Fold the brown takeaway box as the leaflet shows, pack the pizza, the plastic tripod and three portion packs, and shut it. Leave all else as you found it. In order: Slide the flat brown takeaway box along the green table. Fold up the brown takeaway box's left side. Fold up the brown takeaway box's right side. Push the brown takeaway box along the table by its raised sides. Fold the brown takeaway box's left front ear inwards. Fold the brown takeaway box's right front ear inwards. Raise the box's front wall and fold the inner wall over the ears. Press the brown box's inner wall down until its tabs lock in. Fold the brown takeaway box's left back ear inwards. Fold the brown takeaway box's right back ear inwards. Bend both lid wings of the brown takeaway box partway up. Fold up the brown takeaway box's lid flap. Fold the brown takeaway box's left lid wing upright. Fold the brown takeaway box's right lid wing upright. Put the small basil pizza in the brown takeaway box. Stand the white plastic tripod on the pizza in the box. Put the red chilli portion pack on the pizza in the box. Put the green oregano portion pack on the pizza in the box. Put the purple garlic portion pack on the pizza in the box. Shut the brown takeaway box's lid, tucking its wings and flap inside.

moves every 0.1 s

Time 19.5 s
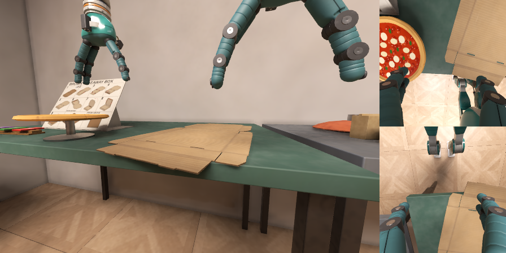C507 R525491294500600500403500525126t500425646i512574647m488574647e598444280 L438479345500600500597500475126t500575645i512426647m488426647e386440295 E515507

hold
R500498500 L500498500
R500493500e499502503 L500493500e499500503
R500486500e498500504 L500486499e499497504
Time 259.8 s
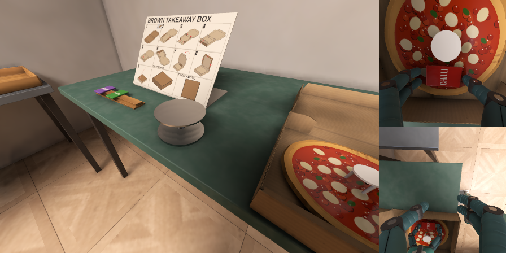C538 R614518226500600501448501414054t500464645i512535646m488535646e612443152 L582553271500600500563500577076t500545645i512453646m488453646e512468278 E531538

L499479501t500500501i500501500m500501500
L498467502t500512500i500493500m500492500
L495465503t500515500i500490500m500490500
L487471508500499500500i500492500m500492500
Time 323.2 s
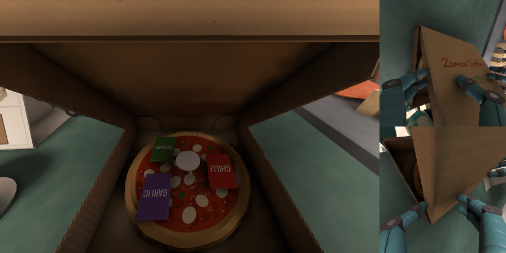C539 R523521293444583499421447530055t500463646i512534647m488536647e619449262 L470522292555583502582445518055t500536645i512464646m488464647e376449258 E499538

R499512492498499500500t500504499i500497499m500496499e499504502 L501513493498501499500
R499515492497499500500t500502500i500499500m500499500e500507503 L501514493497501500500
R500514494497499501500e499507503 L501513495497501500500
R500514494497499501500t500499500i500501500m500502500 L501514495497501500500m500502500
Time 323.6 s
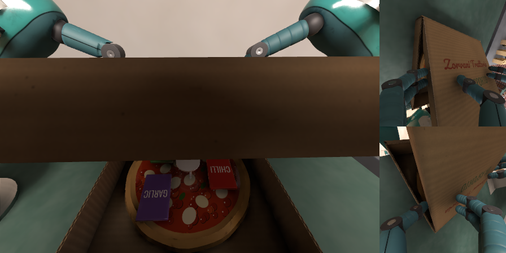C539 R523527290444583496421448531051t500464645i512533646m488532646e619451263 L470528289556583498582446519055t500536645i512464646m488464647e376452259 E499538

R499512495498499500500 L500511496498501500500
R499510496499499500500 L500509498499501499500i500501500m500502500
R500510497498499500500i500501500 L501509498499501499500
R500510498498499500500 L501509498498501500500
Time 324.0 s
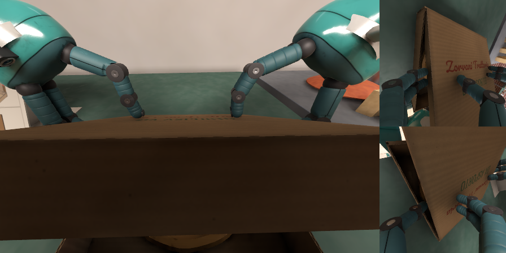C539 R523532288444582492420449531054t500463645i512534646m488534646e618454264 L470532288556582495582445519055t500536645i512464646m488464647e376455260 E499538

R500509498499499500500 L500509498
R500509498499499500500i500499500 L500508498499501500500
Rt500501500 L500505499
R500502499t500502500i500498500m500499500
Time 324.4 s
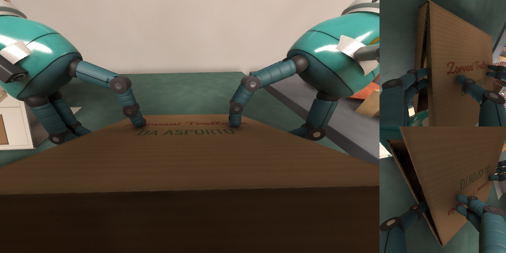C539 R523535287444582490420449531055t500463645i512535646m488534646e618456265 L470535287556582493582446518055t500536645i512465646m488465647e377456261 E499538

Lm500502499
hold
R499500500
R499500501t500501500 L501500501m500502500 B499500500
R499500503i500499500 L500500503 B497500500
R500500505 L500499505 B496500500
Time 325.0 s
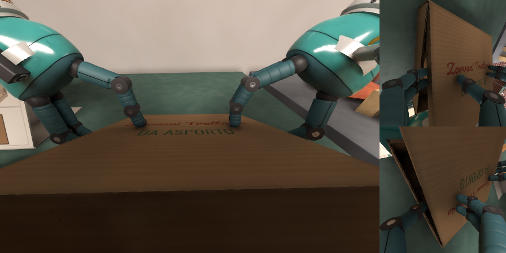C539 R522535288444582490420449531054t500463645i512534646m488533646e618456265 L470536288556583493582446519054t500536645i512465646m488465646e377457261 E499538

R500500506t500501500m500501500 L500499506 B494500500
R500501508 L500500508 B492500500
R500501510 L500500510 B490500500
R499500511 L500500511 B489500500
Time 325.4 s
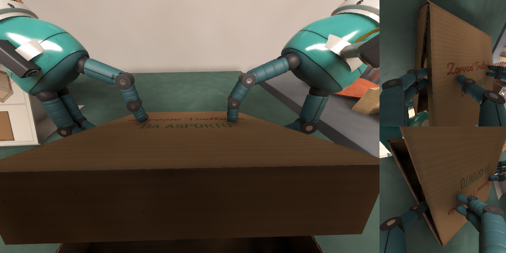C539 R523535292444582490420449531054t500463645i512535646m488534646e617457266 L470535291556583493582446518054t500536645i512465646m488465646e378457262 E499538

R499500512 L501500512 B488500500
R499500514 L501500514 B487500500
R500500515t500502500m500499500 L500500515 B486500500
R500500515i500498500 L500500515 B485500500
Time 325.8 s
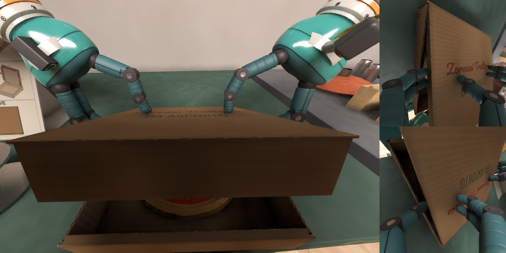C539 R522535298444582490420449531055t500463645i512535646m488534646e615458268 L470535297556583493582446518054t500536645i512465646m488465646e380459265 E499538

R499501515 L500500516 B484500500
R499500516e493501507 L500500516 B484500500
R499500516t500501500i500499500e493500507 L500500516 B484500500
R499500516 L500500516 B484500500
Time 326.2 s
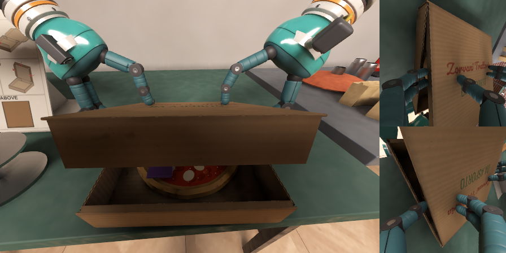C539 R522535305444582490420449531054t500463646i512534646m488533646e613459271 L470535304556583492582446518054t500536645i512465646m488465646e382460267 E499538

R500500516m500500501 L500500516 B485500500
R500500515 L500500515m500502500e508501507 B485500500
R499501514m500501500 L500501515m500502501e507500506 B486500500
R499500514t500501500 L500500514500500500500 B487500500
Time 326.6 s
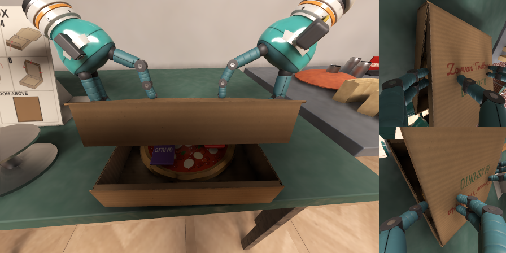C539 R522535311444582490420449531054t500462646i512534646m488534647e610461273 L470535311556583493582446518054t500536645i512465646m488465647e385461270 E499538

R500501512 L500501512 B488500500
R500500511 L500500511 B489500500
R499500510 L501500509m500501500 B491500500
R499500508 L501500508 B492500500
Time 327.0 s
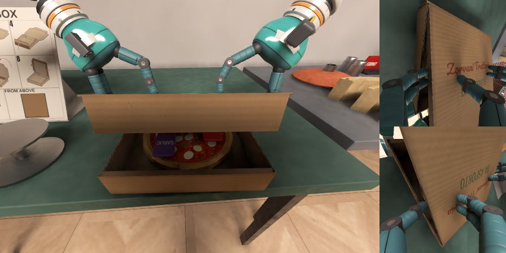C539 R522535316444582490420449531055t500462646i512534646m488534646e608462275 L470535316556583492582446518054t500536645i512465646m488465647e387463272 E499538

R500501506m500499500 L500501507m500501499 B494500500
R500500505t500502500 L500501505 B495500500
hold
hold
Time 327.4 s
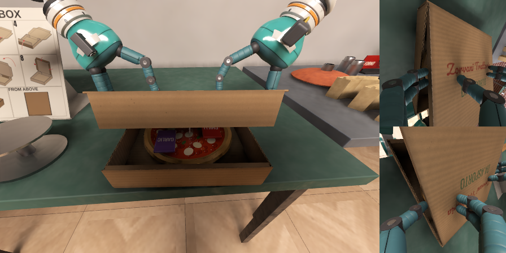C539 R522535318444582490420449531054t500462646i512534646m488534646e607463276 L470536318556583492582446518054t500536645i512465646m488465647e388463273 E499538

hold
hold
Rt500501500 L500500500
hold
Rm500501500
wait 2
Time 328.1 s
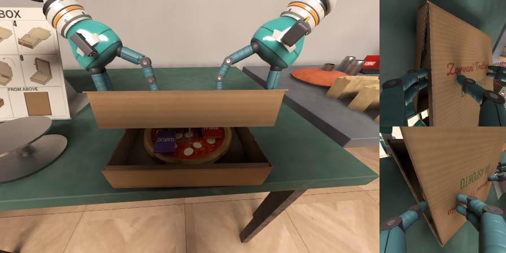C539 R522535318444582490420449531055t500462646i512534646m488534646e607463276 L470536318556583492582446518054t500536645i512465646m488465647e388463273 E499538

R508497500 L491496491500500504500
R514495500 L483492481500499507500
R511496500i500501500m500501500 L485491477498496506500m500499500
L492494478496493504500m500499500
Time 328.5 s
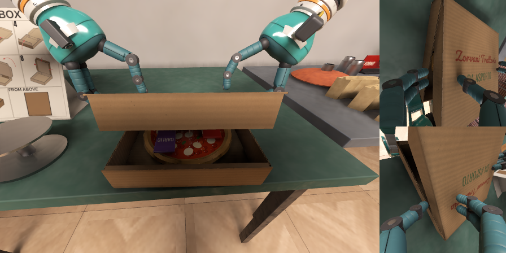C539 R526534318444582490420449531054t500463646i512534646m488534646e610462274 L464533310550586493585453523055t500536645i512465646m488465646e383458269 E499538

L495495479496492503500
R500500500 L497494479496491502500
L497494478496491502500
R500497501 L497494478496491502500
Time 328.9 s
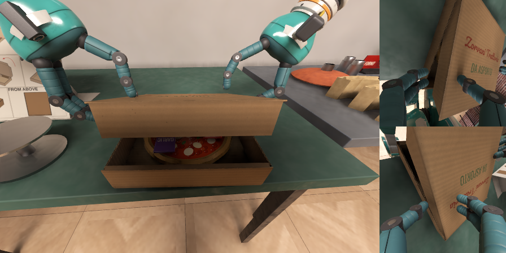C539 R526534318444582490420449531054t500463646i512535646m488535646e610462274 L463530301548588495582457537055t500536645i512465646m488465646e379453263 E499538

R500486510 L499495481495488502500
R498476519501500499500 L501498484494485502500
R490485523504499495500 L502498485494484502500t500500501
R481500523507498491500e472491519 L502498485494484502500e500489496
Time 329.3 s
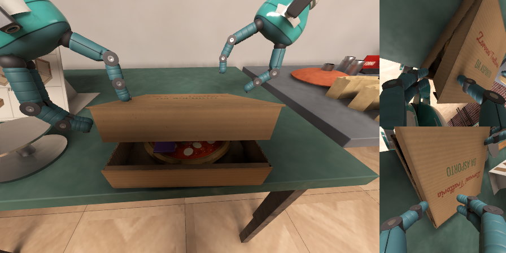C539 R523528326448585493417452528054t500463646i512535646m488535646e606460277 L463529293546589498573464559055t500537646i512465646m488465646e377449260 E499538

R478507524509498489500e467491521 L502498485494484502500
R478507524509498489500e467492519 L503498486494483502500t500499500
R478508523509499489500 L505500490495484502500
R478507524510499489500 L508500494496485501500
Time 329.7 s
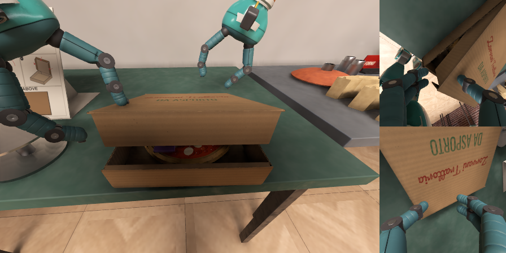C539 R514531337464593504409464520054t500463646i512535646m488535646e591456285 L465528289543590503556471577055t500537646i512465646m488465646e378445259 E499538

R478507524510498488500 L509500496496484501500
R479509524509498488500 L509501496496484501500t500499499
R479510525508499489500 L509501496496485500500
R481513525506499490500 L508501496496485500500
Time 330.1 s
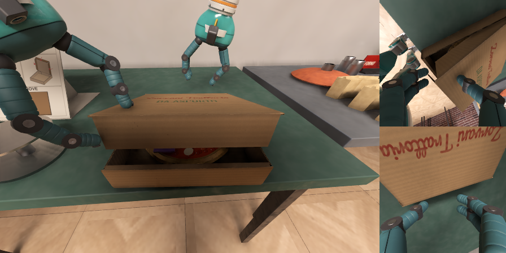C539 R505535348480597515403478513054t500463646i512535646m488535646e573457291 L469528287541591507536476590054t500536645i512465646m488465646e380444262 E499538

R481513525506499490500 L508500496496485501500e509496508
R483514524506500490500 L510501496496484501500e511496510
R489516514504500494500 L516502497497484501500
R497519503 L522503499497484501500
